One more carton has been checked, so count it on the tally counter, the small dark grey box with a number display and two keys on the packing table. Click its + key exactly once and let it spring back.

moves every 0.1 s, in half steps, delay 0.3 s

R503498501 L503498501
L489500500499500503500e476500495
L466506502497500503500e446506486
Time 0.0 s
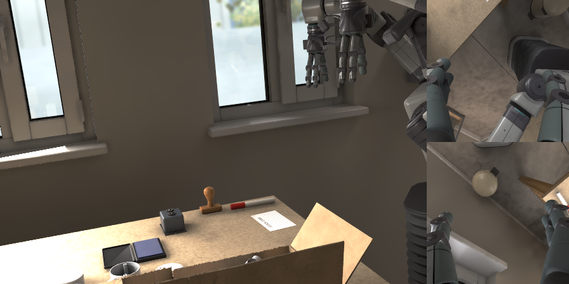C512 R582542649500600500451500413126t500425646i512574647m488574647e655507707 L582527542501600500549500587126t500575645i512426647m488426647e648514491

L438514503496500506500e419508485
R503498501 L414520503494500507500e422498497
L401524504495498509500e433486512
L399524505494498511500e443480520
L402524506494498511500e445480524
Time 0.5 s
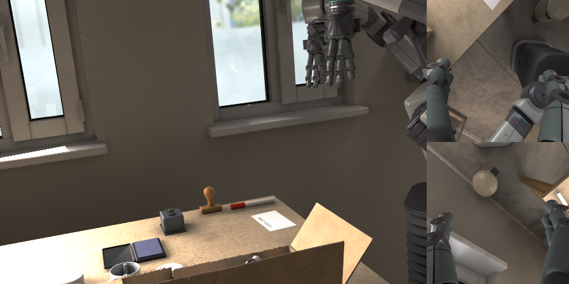C512 R582542649500600500451500413126t500425646i512574647m488574647e655507707 L572530543498600498549503587126t500575645i512426647m488426647e639515489

R504496500 L401526504494500511500e444480527
L401530504494500511500
L403530503494500511500
L401530504494498511500
L399532505493498510500
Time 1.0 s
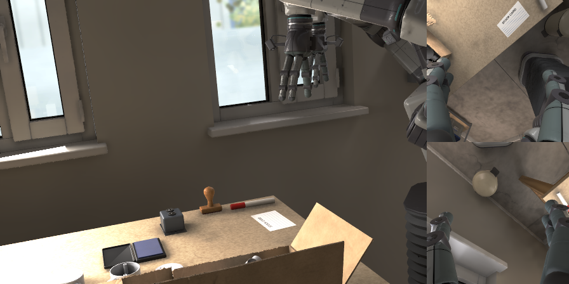C512 R582542649500600500451500413126t500425646i512574647m488574647e655507707 L545538543490599492548512587126t500575645i512426647m488426647e623511493

L402534506493500510500e430500529
L403536503494500511500e428510525
L405538502494500511500e432510530
L408538503494500511500
L408540505494500511500
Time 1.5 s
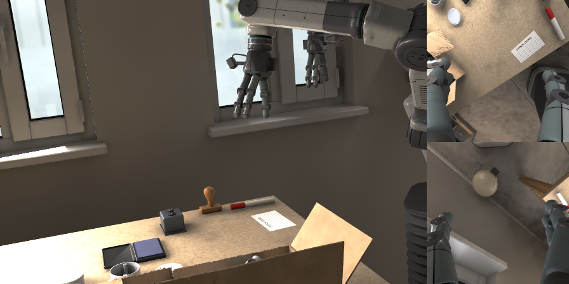C512 R582542649500600500451500413126t500425646i512574647m488574647e655507707 L518547544483598487546520587126t500575645i512426647m488426647e608509500

L406542504494498511500
L408546503494498511500
L408550505494500511500
L413552505494500511500
L417556504494500511500
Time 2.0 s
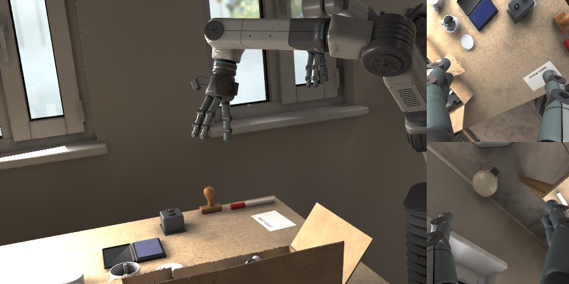C512 R582542649500600500451500413126t500425646i512574647m488574647e655507707 L492559544475595481543528586126t500575645i512426647m488426647e592511509

L423556503494500511500e439538535
L432554504494500511500e444542531
L449542503495500509500
L464534503496500506500
L480518504498500505500
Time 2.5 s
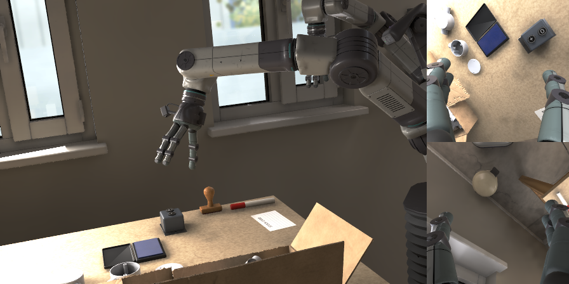C512 R582542649500600500451500413126t500425646i512574647m488574647e656507707 L469574545467591476540537584126t500575645i512426647m488426647e577517520

hold
L503496501
hold
hold
hold
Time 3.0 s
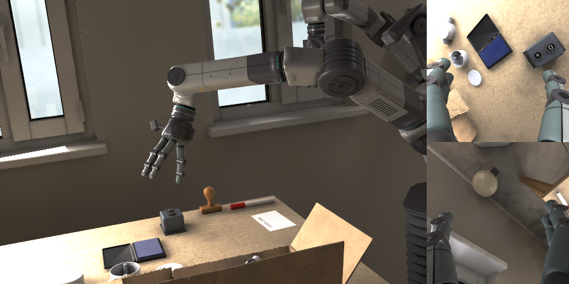C512 R582542649500600500451500413126t500425646i512574647m488574647e656507707 L462581545464589474538540583126t500575645i512426647m488426647e571521524

hold
L506492499
hold
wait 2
L491516500
L480536498
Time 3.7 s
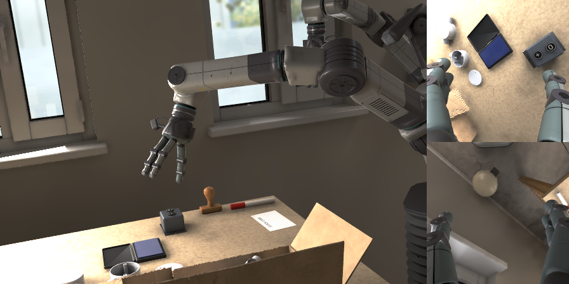C512 R582542649500600500451500413126t500425646i512574647m488574647e656507707 L462581545464589474538540583126t500575645i512426647m488426647e571521524

L472550497
L474552496
L483548496
L492544497
L499538498
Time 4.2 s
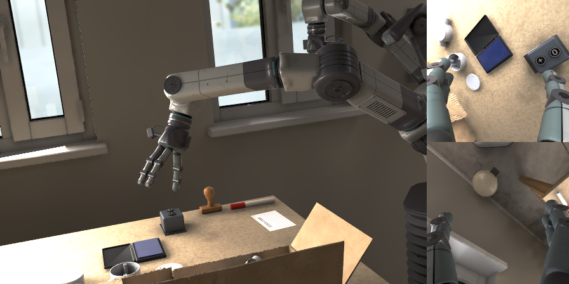C512 R582542649500600500451500413126t500425646i512574647m488574647e655507707 L458588545464589474538540583126t500575645i512426647m488426647e568525526

L503536501
L504530500
L504528500
L504522498
hold
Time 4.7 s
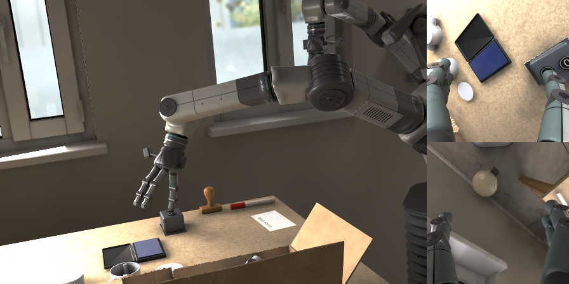C512 R582542649500600500451500413126t500425646i512574647m488574647e656507707 L455600544464589474538540583126t500575645i512426647m488426647e564529527

hold
Lt500503499
L503516497
L504500498t500504499
L505478498
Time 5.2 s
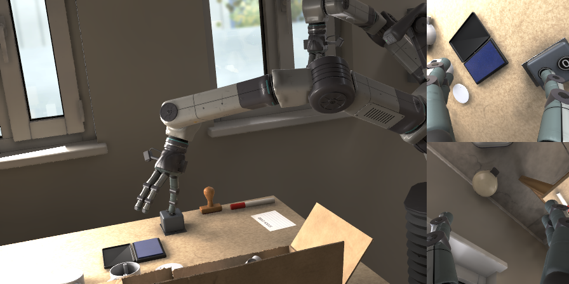C512 R582542649500600500451500413126t500425646i512574647m488574647e655507707 L455601544464590477538537585126t500573646i512426647m488426647e564531526

L512444497t500504498
L520410496
L535392491t500499500
L549394483
L562404477
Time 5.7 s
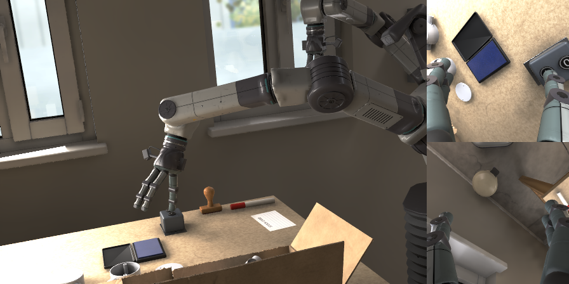C512 R581542649501600500451500413126t500425646i512574647m488574647e655508707 L455598544465590475538538584126t500577645i512426647m488426647e565529526

L573418472
L585430469
L592440466e562486438
L583456470
L564470476
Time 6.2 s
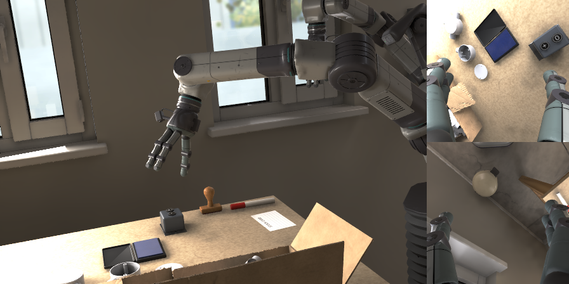C512 R582542649500600500451500413126t500425646i512574647m488574647e656507707 L468573539463589474538540583126t500576645i512426647m488426647e577518517

L536486488
L515494495
hold
L503496501
hold
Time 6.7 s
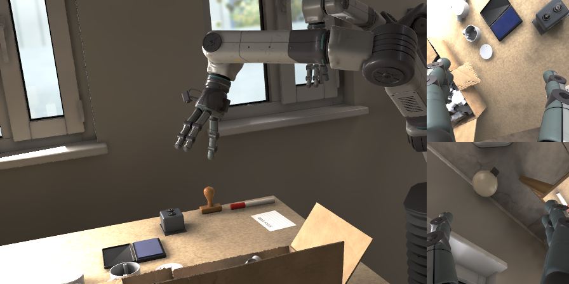C512 R582542649500600500451500413126t500425646i512574647m488574647e655507707 L485563533463589474538540583126t500576645i512426647m488426647e591516504

hold
hold
hold
hold
hold
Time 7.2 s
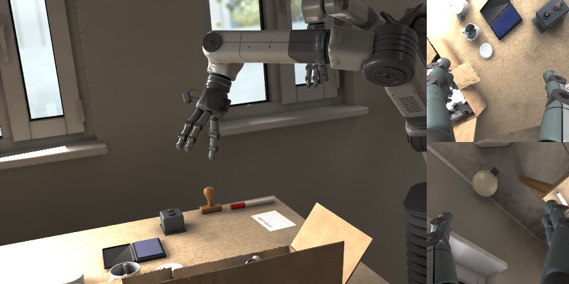C512 R582542649500600500451500413126t500425646i512574647m488574647e655507707 L486563532464589474538540583126t500576645i512426647m488426647e591516504

hold
hold
hold
hold
hold
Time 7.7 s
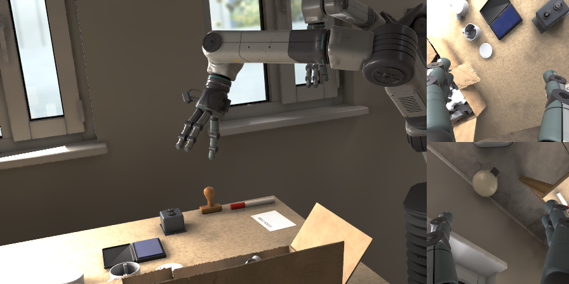C512 R582542649500600500451500413126t500425646i512574647m488574647e655507707 L485563533464589474538540583126t500576645i512426647m488426647e591516504

hold
hold
hold
hold
hold
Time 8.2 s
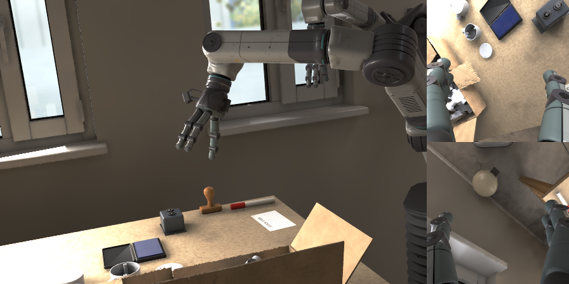C512 R582542649500600500451500413126t500425646i512574647m488574647e655507707 L486563533464589474538540583126t500576645i512426647m488426647e591516504

done
